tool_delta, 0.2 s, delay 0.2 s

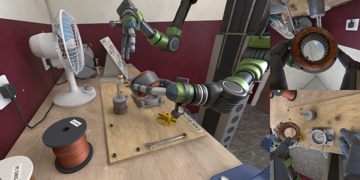R -31 95 562, -6 91 -42, -30 38 88, 118, tips 0 -68 146, 12 67 147, -12 67 147. L 31 175 394, -81 3 58, -57 -24 -78, 91, tips 0 53 145, 12 -55 146, -12 -55 146. Base. Camera 322, -2 44 90, 100 3 0

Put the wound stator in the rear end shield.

R521397542521480483501t500500500i500500500m500500500 L491515504481479491485t500447486i500546492m500546493 B500500500
